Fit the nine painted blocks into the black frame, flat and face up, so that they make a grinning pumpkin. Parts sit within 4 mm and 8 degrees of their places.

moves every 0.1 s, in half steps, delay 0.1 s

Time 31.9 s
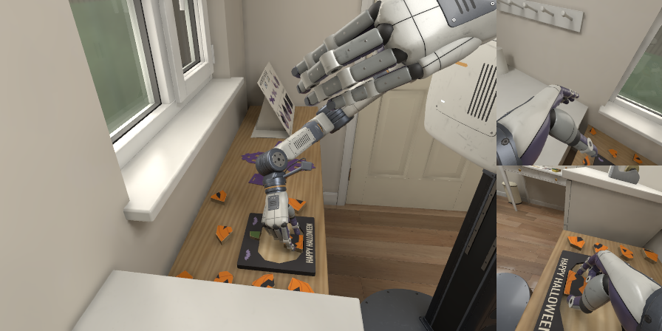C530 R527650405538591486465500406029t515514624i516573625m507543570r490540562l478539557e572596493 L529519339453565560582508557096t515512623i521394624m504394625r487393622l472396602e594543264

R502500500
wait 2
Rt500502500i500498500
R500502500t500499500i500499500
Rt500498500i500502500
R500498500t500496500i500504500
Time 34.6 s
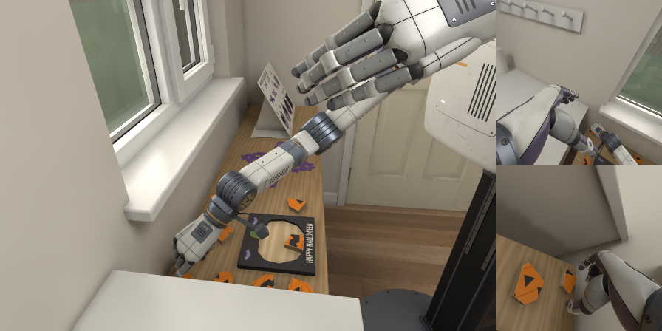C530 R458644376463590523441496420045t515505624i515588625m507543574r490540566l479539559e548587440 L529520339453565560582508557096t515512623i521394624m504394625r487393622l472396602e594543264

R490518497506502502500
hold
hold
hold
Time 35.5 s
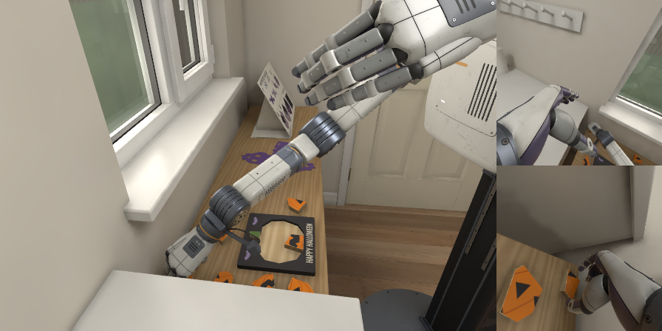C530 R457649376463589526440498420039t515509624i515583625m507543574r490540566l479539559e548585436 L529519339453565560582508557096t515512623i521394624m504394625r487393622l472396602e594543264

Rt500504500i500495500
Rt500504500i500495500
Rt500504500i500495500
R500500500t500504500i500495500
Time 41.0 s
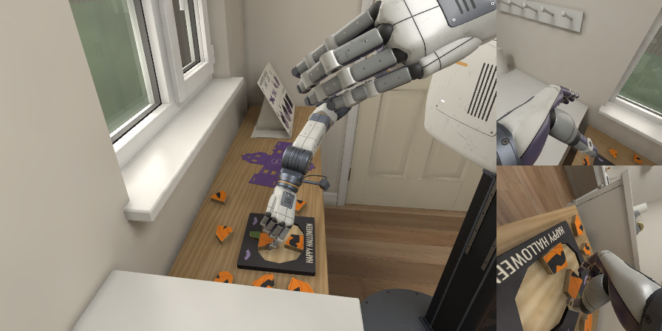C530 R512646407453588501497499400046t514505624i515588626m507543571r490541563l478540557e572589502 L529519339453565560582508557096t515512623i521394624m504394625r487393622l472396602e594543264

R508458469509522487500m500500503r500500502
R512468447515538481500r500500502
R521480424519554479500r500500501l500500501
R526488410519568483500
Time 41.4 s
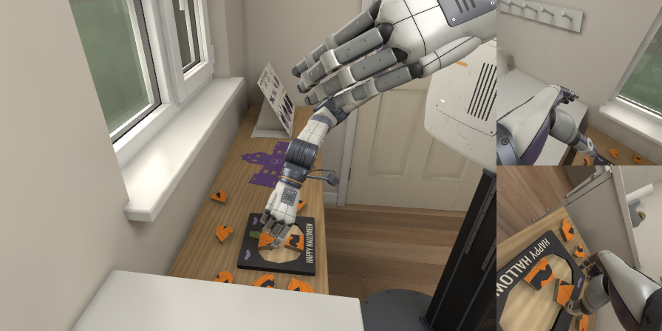C530 R515639399465592517476509403048t515504624i515590626m507543574r490541566l479539559e568595489 L529519339453565560582508557096t515512623i521394624m504394625r487393622l472396602e594543264

R531494400517576491500
R533498397512580501500
R535502399505578512500
R537508405497576518500
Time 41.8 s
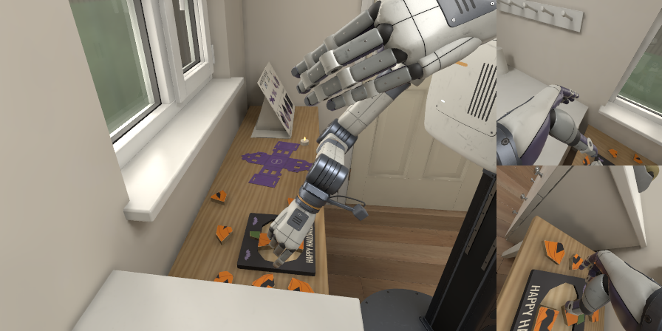C530 R521639381482591538431516429048t515504624i515590626m507543574r490541566l479539560e569606458 L529520339453565560582508557096t515512623i521394624m504394625r487393622l472396602e594543264

R533522422492564523500e540522389
R528536438488552523500e541516421
R517536461489534519500
R510528477493518513500
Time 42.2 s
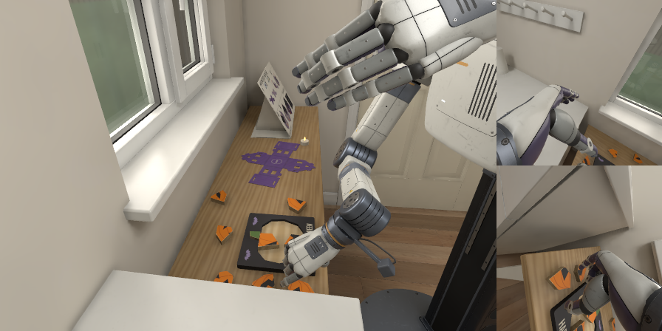C530 R527644368484591538409501458048t515504624i515590626m507543574r490541566l479539560e576610441 L529519339453565560582508557096t515512623i521394624m504394625r487393622l472396602e594543264

R503514492
R502508498498502502500
hold
R500500500500500500500
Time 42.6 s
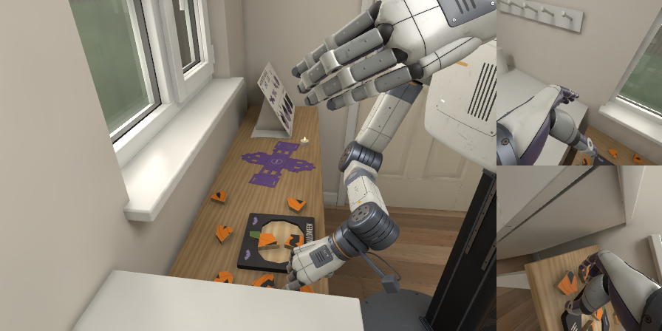C530 R527646367483591537408498461048t515504624i515590626m507543574r490541566l479539560e578610440 L529519339453565560582508557096t515512623i521394624m504394625r487393622l472396602e594543264

hold
R498506498t501505500i500497500
R496522498
R496530498502500500500i500497500
R498526498t500505500i500497500
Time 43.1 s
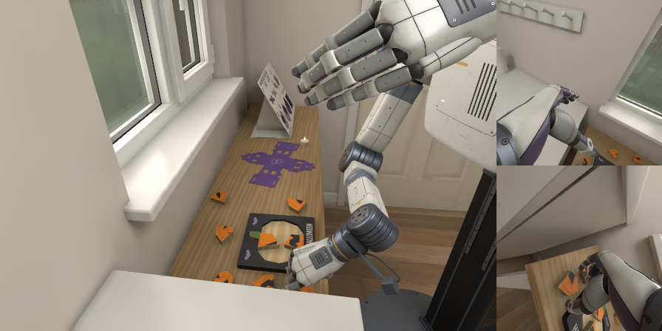C530 R526648367483591537408498461043t515508624i515588626m507543574r490541566l479539560e578610439 L529519339453565560582508557096t515512623i521394624m504394625r487393622l472396602e594543264

R500516498i500497500
Rt500504500i500497500
Rt500504500i500497500
Ri500496500
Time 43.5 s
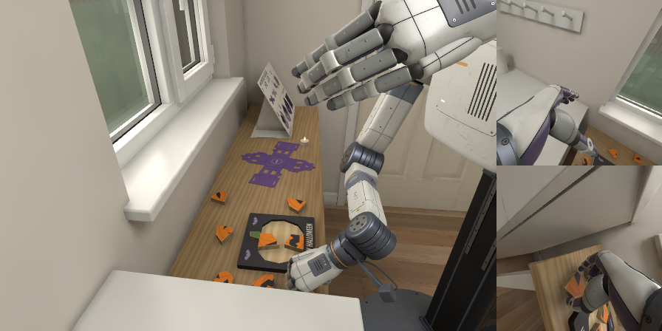C530 R526651367483591538408498461036t515513624i515584626m507543574r490541566l479539560e578610439 L529519339453565560582508557096t515512623i521394624m504394625r487393622l472396602e594543264

Rt500503500
Rt500503500i500496500
Rt500503500i500495500
Rt500503500
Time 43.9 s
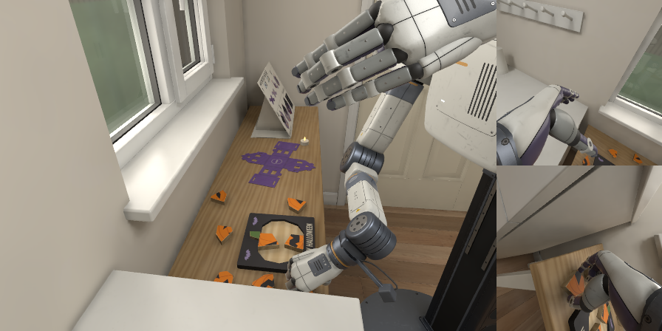C530 R526651367483591538408498461030t515516624i515579626m507543574r490541566l479539560e578610439 L529519339453565560582508557096t515512623i521394624m504394625r487393622l472396602e594543264

Rt500499500i500499500
Rt500503500i500497500m500500499r500500499l500500499
Ri500497499m500500497r500500497l500500498
Rt500505499i500496499l500500497
Rm500500497r499500497
Rl500501498
R500490500t500504500i500496500
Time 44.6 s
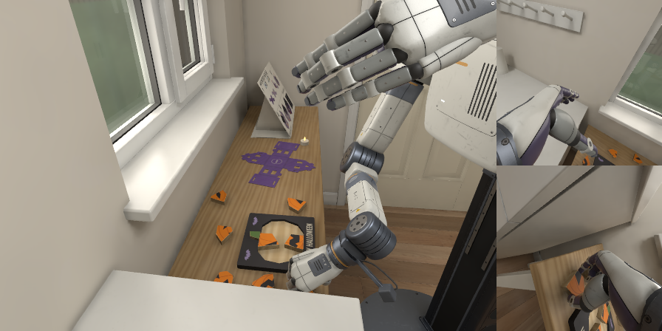C530 R526651367483591538408498461030t515516624i515578625m507543570r490541562l478539557e578610439 L529519339453565560582508557096t515512623i521394624m504394625r487393622l472396602e594543264

R500476502
R498462504500496498500
R497454510502490496500
R494454526503474492500
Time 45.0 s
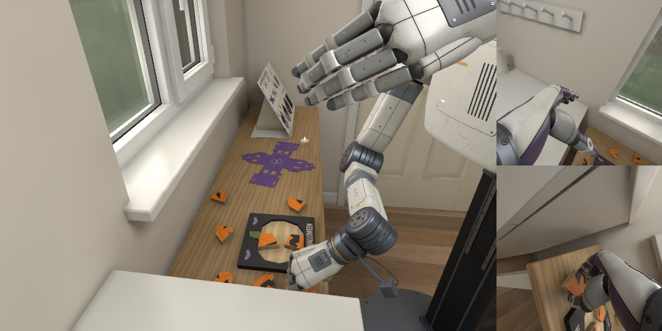C530 R526646367483591537409499459030t515516624i515578625m507543570r490541562l478540556e577610440 L529519339453565560582508557096t515512623i521394624m504394625r487393622l472396602e594543264

R489460545505458486500
R485474565507438481500e458482609
R482486579504424478500e455468633
R480494590500416478500e458454651
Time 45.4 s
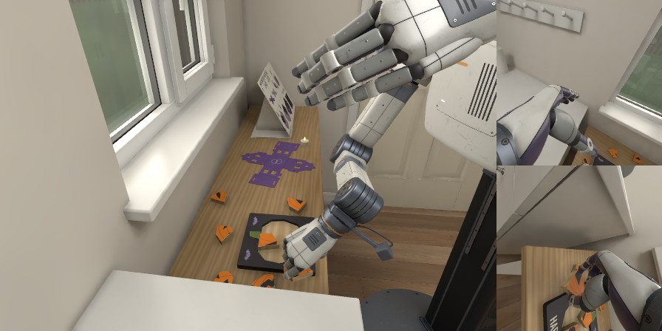C530 R523639379479592534432511428030t515516624i515578625m507543570r490541562l478540556e570607459 L529520339453565560582508557096t515512623i521394624m504394625r487393622l472396602e594543264

R480494590494414478500
R480496594491414483500
R480498594487414487500
R480500592483418493500
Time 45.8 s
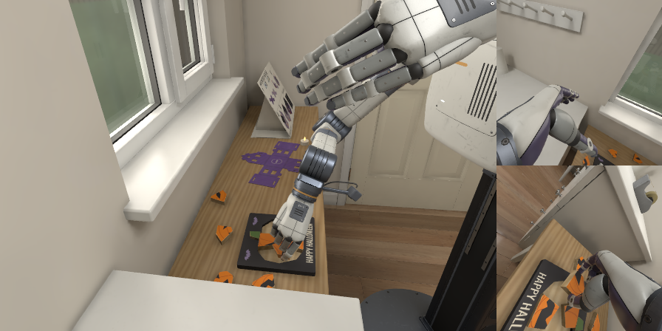C530 R520639393475595519477513404030t515516624i515578625m507543570r490541562l478540556e565594487 L529519339453565560582508557096t515512623i521394624m504394625r487393622l472396602e594543264

R480504590480420499500
R482506585480426503500
R480508584480428507500
R481512577483432511500
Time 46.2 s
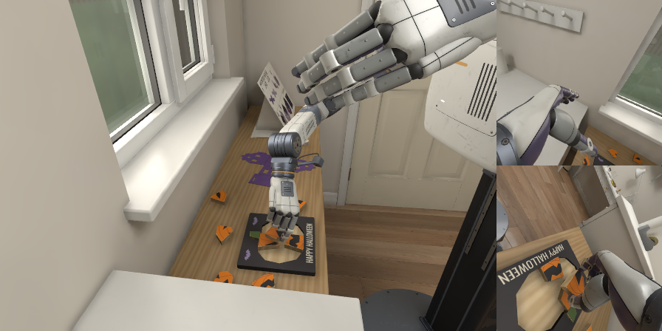C530 R516639411471595490535501406030t515516624i515578625m507543570r490541562l478540556e566582503 L529519339453565560582508557096t515512623i521394624m504394625r487393622l472396602e594543264

R483520567485438513500
R490526551489452511500
R492526533493470509500
R497518514496484504500
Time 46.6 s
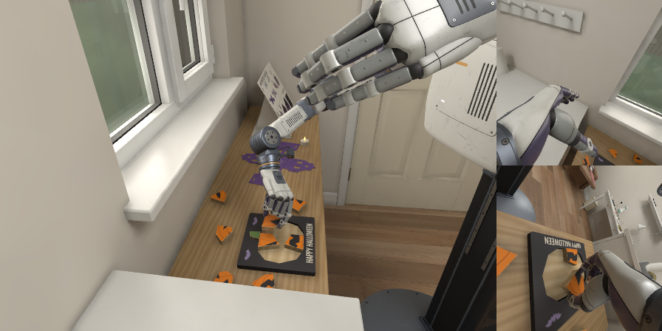C530 R514643421470592473562497422030t515516624i515578625m507543570r490541562l478540556e567581505 L529519339453565560582508557096t515512623i521394624m504394625r487393622l472396602e594543264

R498510506500494502500
hold
hold
hold
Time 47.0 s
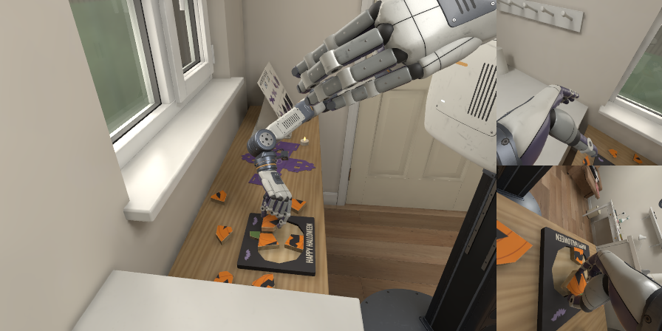C530 R514644422470591471566498425030t515516624i515578625m507543570r490541562l478540556e567582505 L529519339453565560582508557096t515512623i521394624m504394625r487393622l472396602e594543264

R498504502500498502500
R498506504498498504500
R498510504498498504500
R500512502
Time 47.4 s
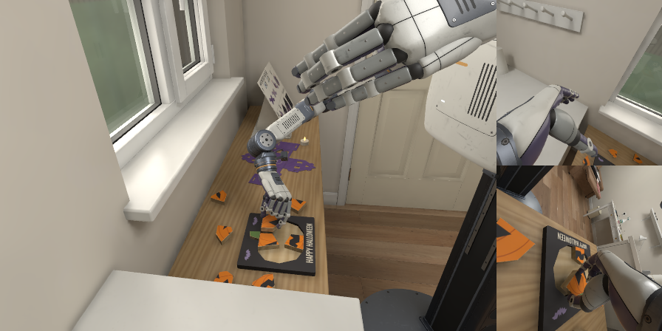C530 R513646422469590470567499425030t515516624i515578625m507543570r490541562l478540556e568582505 L529519339453565560582508557096t515512623i521394624m504394625r487393622l472396602e594543264

R500510500
R500506498
R500504496
R502504494
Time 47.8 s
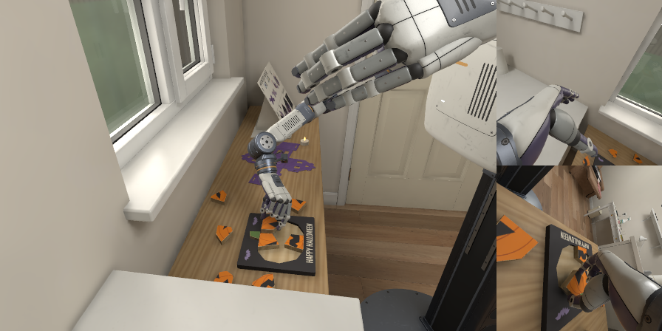C530 R513647422468590470567499426030t515516624i515578625m507543570r490541562l478540556e568583504 L529519339453565560582508557096t515512623i521394624m504394625r487393622l472396602e594543264

hold
R502502498
R502506500
R500512500
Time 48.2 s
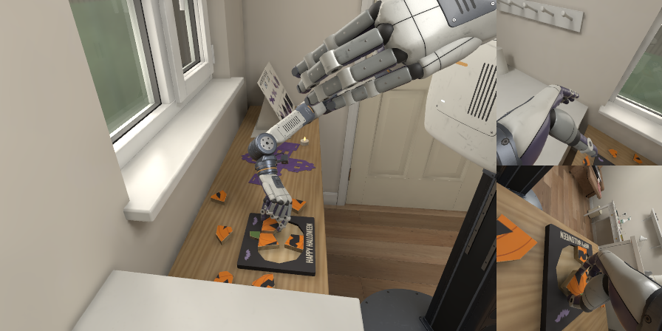C530 R514648422468590470567499426030t515516624i515578625m507543570r490541562l478540556e568583504 L529519339453565560582508557096t515512623i521394624m504394625r487393622l472396602e594543264

R498510502
R496506502
R496502502
R496500500
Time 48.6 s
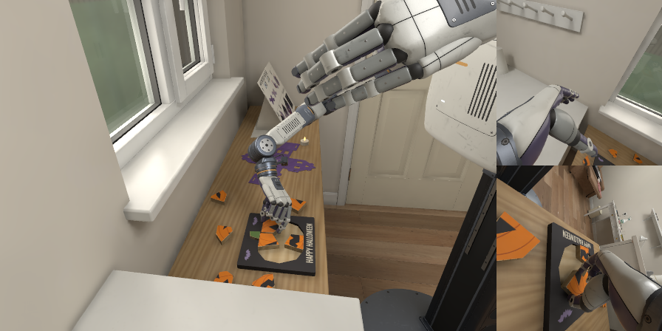C530 R513649422468590470567499425029t515516624i515578625m507543570r490541562l478540556e568584503 L529519339453565560582508557096t515512623i521394624m504394625r487393622l472396602e594543264

R496500500
hold
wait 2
Rt500502500i501498500
R500502500t500501500i500500501
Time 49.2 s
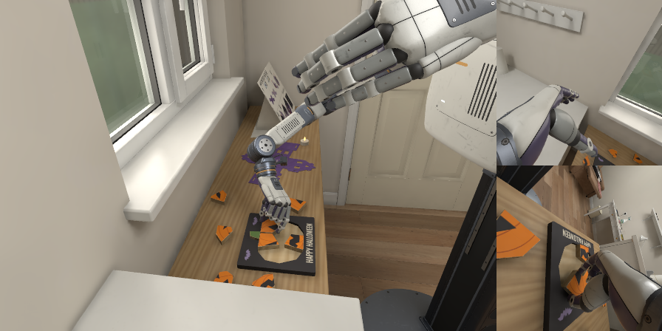C530 R513649422468590470567499425030t515516624i515578626m507543570r490541562l478540556e568584503 L529519339453565560582508557096t515512623i521394624m504394625r487393622l472396602e594543264

Rt500498500i500502500
R500500500t500496500i500504500
R500488500t500490500i500508499m500500501r500500501l500500501
R500476500t501490500m500500503r500500502l500500502
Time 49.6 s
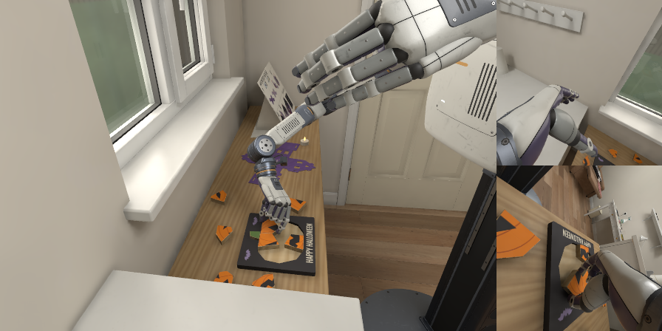C530 R513649422468590471567499425034t514514624i515582626m507543570r490541562l478540556e568584503 L529519339453565560582508557096t515512623i521394624m504394625r487393622l472396602e594543264

R500460496t501494500i500504500l501499503e491480511
R499456488t501499500m500500503r500500502
R496464466t500501500i500499500r500500502
R492480444l500500501
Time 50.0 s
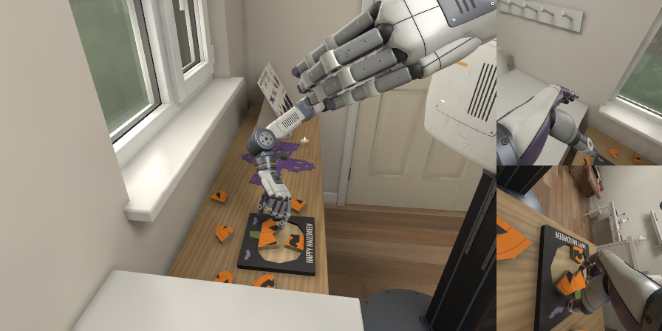C530 R513642420468590470567499425044t515506624i515587626m507543573r490541564l479539559e566581504 L529519339453565560582508557096t515512623i521394624m504394625r487393622l472396602e594543264

R490494418500502498500r500500501
R487500403
R488500389
R486498385500502500500
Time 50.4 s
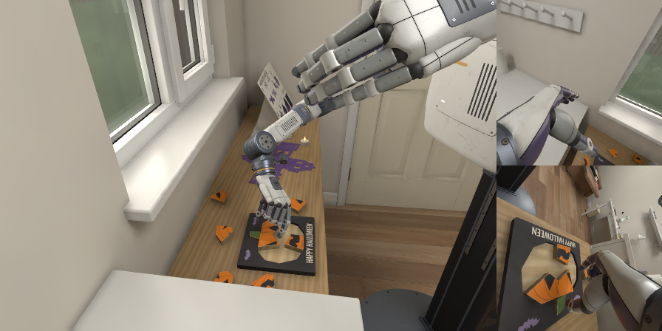C530 R510641402469590471566498425042t515507624i515586625m507543574r490541566l478539559e559585492 L529519339453565560582508557096t515512623i521394624m504394625r487393622l472396602e594543264

R488498385500504500500e458512415
R488502393
R490514409500502500500
R493526428500502500500
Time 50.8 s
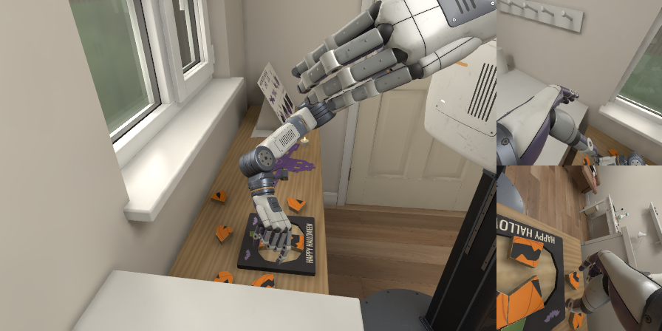C530 R508641382469591472565498424042t515507624i515586625m507543574r490541566l478539559e552587476 L529519339453565560582508557096t515512623i521394624m504394625r487393622l472396602e594543264

R495530454
R498524474
R499514490
hold
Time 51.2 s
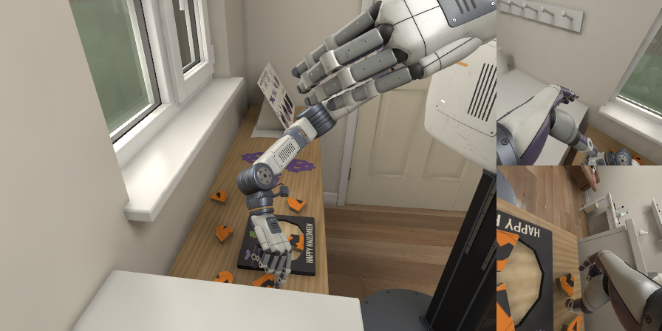C530 R507646374469591472564498423042t515507624i515586625m507543574r490541566l478539559e551589468 L529519339453565560582508557096t515512623i521394624m504394625r487393622l472396602e594543264

hold
hold
R498514502t500504500i500495500
R498526502
R498530500t500504500i500495500
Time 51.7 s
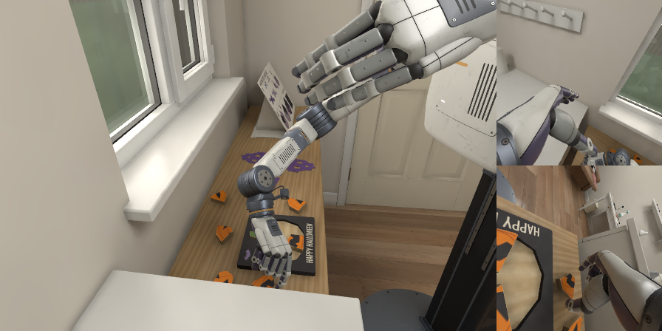C530 R507649374469591472564498423038t515510624i515583625m507543574r490541566l478539559e552590468 L529519339453565560582508557096t515512623i521394624m504394625r487393622l472396602e594543264

R500522500t500504500i500495500
R500512500i500495500
R500506500t500503500i500495500
Rt500504500i500495500
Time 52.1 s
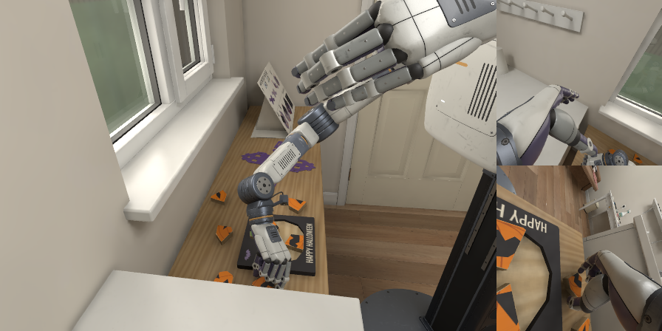C530 R507651374469591472564498423032t515513624i515578625m507543574r490541566l478539559e552591467 L529519339453565560582508557096t515512623i521394624m504394625r487393622l472396602e594543264

Rt500504500i500495500
Rt500504500i500495500
Rt500504500i500495500
Rt500504500i500495500
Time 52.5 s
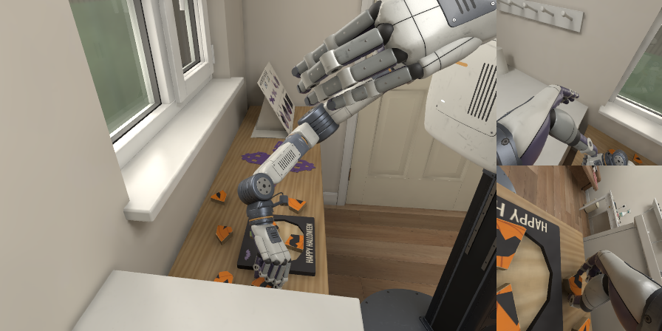C530 R507652374469591472564498423025t515518625i515571626m507543574r490541566l478539559e552591467 L529519339453565560582508557096t515512623i521394624m504394625r487393622l472396602e594543264

Rt500503500i500497500
Ri500497499m500500498r500500498l501500498
Rm500500497r500500497
Rt500506499i500495499l501500497
Rm500500498r500500498
hold
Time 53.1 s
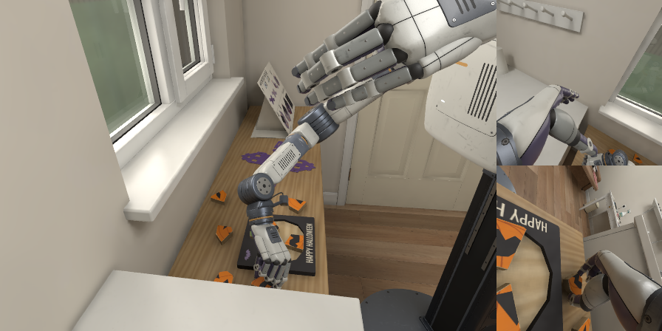C530 R507652374469591472564498423024t515518624i515571625m507543571r490540563l479539557e552591467 L529519339453565560582508557096t515512623i521394624m504394625r487393622l472396602e594543264

R500494500
R500482500
R500468500500502500500
R502456500500506500500
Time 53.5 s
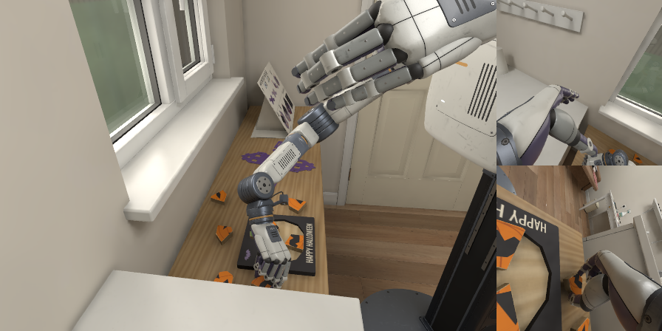C530 R507650374469591472564498423024t515519624i514571625m507543570r490540562l479539556e552590468 L529519339453565560582508557096t515512623i521394624m504394625r487393622l472396602e594543264

R502454498500518500500
R502460498500534500500
R506472504500552500500
R513486513500568500500
